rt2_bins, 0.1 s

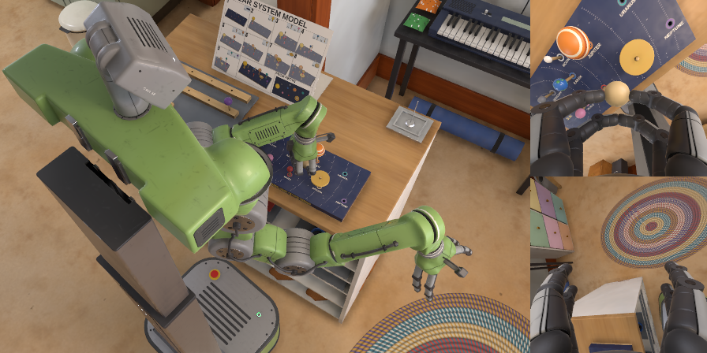R 378 -574 1076, 26 -33 -91, -96 6 -29, 126, tips 18 -74 147, 18 74 147, -18 74 147, -18 -74 147. L 428 -79 983, -4 4 -100, -57 -82 -1, 28, tips 19 19 131, 18 -24 130, -18 -6 130, -18 5 130. Base. Camera -215 -575 2260, 36 37 -85, 67 -74 -3

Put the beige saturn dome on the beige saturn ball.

0 128 128 128 128 128 128 0 128 128 128 128 128 128 128 128 128 128 128 128 128 123 121 129 130 125 229 128 128 128 128 128 128 128 128 128 128 128 128 128 128 128
